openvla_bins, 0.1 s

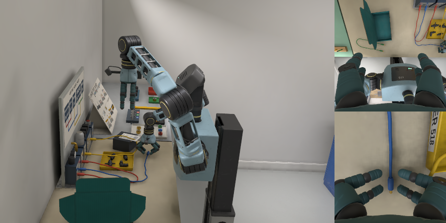R -115 251 2201, -6 93 35, -99 -10 8, 26, tips 19 -21 109, 19 21 109, -19 21 109, -19 -22 110. L -154 -43 1472, -6 93 35, -3 -36 93, 112, tips 19 66 131, 19 -66 131, -19 -66 131, -19 66 131. Base. Camera 1032, 6 -93 -35

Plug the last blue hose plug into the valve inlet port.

127 132 129 128 128 128 37 128 128 128 128 128 128 128 128 128 128 128 128 128 128 128 128 128 128 255 128 128 128 128 128 128 128 128 128 128 128 128 128 128 128
